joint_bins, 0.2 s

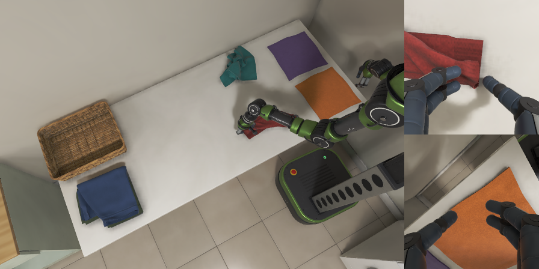R joints -2 -19 105 -26 -53 -137, 394 -246 102, 0 0 -100, -86 51 0, 39, tips 0 -28 145, 12 27 147, -12 27 147. L joints 30 5 72 -33 -68 -101, 417 462 42, 2 -13 -99, -16 98 -13, 30, tips 0 24 146, 12 -23 147, -12 -23 147. Torso joints 814. Base. Camera -62 893 1560, 34 -12 -93, -41 -91 -3

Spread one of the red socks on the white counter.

128 128 128 128 128 128 79 128 128 128 128 128 128 128 128 128 130 131 118 130 134 129 60 128 128 128 128 128 128 128 128 128 128 128 128 128
